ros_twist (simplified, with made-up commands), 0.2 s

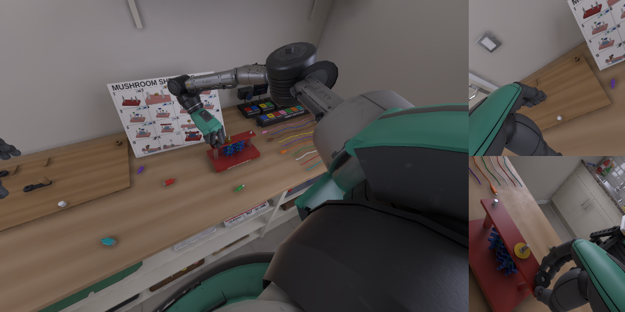R 475 -261 119, 0 1 -100, -95 -32 -1, 18, tips 16 30 124, 25 65 125, 6 62 124, -10 40 61, -21 40 55. L 487 189 279, 0 0 -100, -100 0 0, 96, tips 15 12 123, 21 -106 124, 4 -106 125, -13 -107 122, -28 -104 102. Base. Head -37 46. Camera 80 -49 527, 53 -42 -74, -60 -80 2

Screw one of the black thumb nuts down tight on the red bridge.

right_twist: {linear: {x: -0.005, y: 0.003, z: 0.001}, angular: {x: 0.00, y: -0.01, z: -0.48}}
right_gripper: {position: 0.004}
right_thumb: {thumb_x: 0.000, thumb_y: 0.000, thumb_z: 0.000}
right_index: {index_x: 0.000, index_y: 0.000, index_z: 0.000}
right_middle: {middle_x: 0.000, middle_y: 0.000, middle_z: 0.005}
right_ring: {ring_x: 0.001, ring_y: 0.000, ring_z: -0.014}
right_little: {little_x: -0.003, little_y: -0.001, little_z: -0.007}
left_twist: {linear: {x: 0.000, y: 0.000, z: 0.000}, angular: {x: 0.00, y: 0.00, z: 0.00}}
left_gripper: {position: 0.096}
left_thumb: {thumb_x: 0.000, thumb_y: 0.000, thumb_z: 0.000}
left_index: {index_x: 0.000, index_y: 0.000, index_z: 0.000}
left_middle: {middle_x: 0.000, middle_y: 0.000, middle_z: 0.000}
left_ring: {ring_x: 0.000, ring_y: 0.000, ring_z: 0.000}
left_little: {little_x: 0.000, little_y: 0.000, little_z: 0.000}
cmd_vel: {linear: {x: 0.000, y: 0.000}, angular: {z: 0.00}}
head: {pan: 0.00, tilt: 0.00}
